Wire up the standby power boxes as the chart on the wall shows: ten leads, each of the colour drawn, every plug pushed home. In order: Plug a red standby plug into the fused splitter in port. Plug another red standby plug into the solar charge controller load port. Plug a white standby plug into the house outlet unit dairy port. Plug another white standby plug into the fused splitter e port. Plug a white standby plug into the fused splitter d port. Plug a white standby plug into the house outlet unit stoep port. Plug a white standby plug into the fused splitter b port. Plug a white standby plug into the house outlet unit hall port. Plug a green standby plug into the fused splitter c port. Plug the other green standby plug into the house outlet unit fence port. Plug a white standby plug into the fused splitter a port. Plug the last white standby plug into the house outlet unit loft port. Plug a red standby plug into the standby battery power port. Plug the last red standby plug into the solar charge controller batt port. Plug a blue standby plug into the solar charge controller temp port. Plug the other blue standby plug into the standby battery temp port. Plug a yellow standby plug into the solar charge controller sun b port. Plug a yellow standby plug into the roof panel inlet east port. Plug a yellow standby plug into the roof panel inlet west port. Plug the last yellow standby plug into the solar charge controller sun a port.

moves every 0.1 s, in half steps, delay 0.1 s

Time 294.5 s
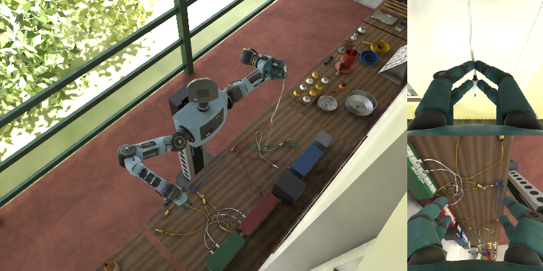C558 R456860381521597516442499581088t519448631i519552631m481552631r481448631e386812422 L581748494571485431570499571000t519505632i519492632m481490630r481511631e586809564

B491462500
B489453500
B487446500
B486443500
B486442500
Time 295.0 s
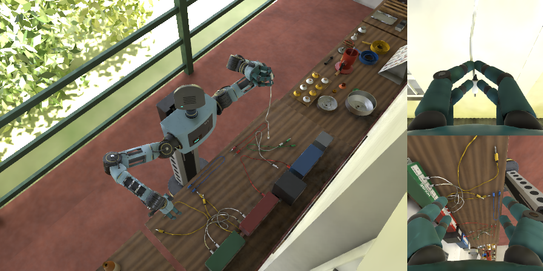C558 R437860369521596516442499581088t519448631i519552631m481552631r481448631e367812410 L561748482570485431570499571000t519505632i519492632m481490630r481511631e567809552

B487444500
B488448500
B489454499
B491462499
B493473500
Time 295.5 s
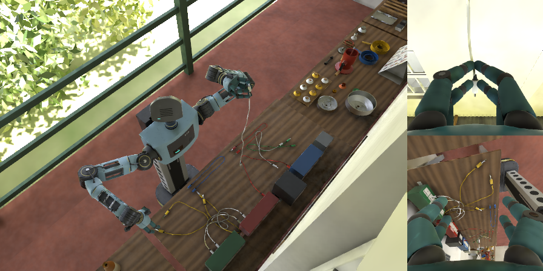C558 R413860354521596516442499581088t519448631i519552631m481552631r481448631e342812394 L537748466570485431570499571000t519505632i519492632m481490630r481511631e542809536

B496485500
hold
hold
hold
hold
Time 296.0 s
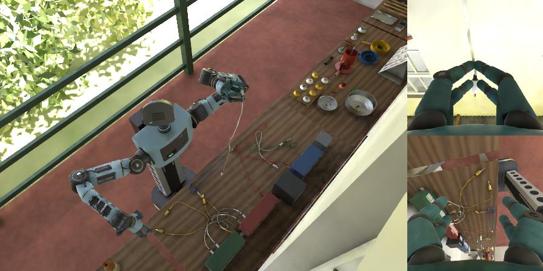C558 R405860349521596516442499581088t519448631i519552631m481552631r481448631e335812390 L529748462570485431570499571000t519505632i519492632m481490630r481511631e535810532

hold
hold
hold
hold
hold
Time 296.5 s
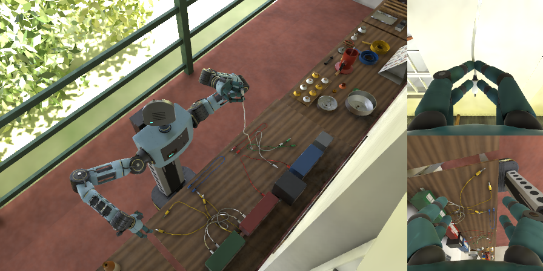C558 R404860348521596516442499581088t519448631i519552631m481552631r481448631e335812390 L529748461570485431570499571000t519505632i519492632m481490630r481511631e535809532

hold
hold
hold
hold
hold
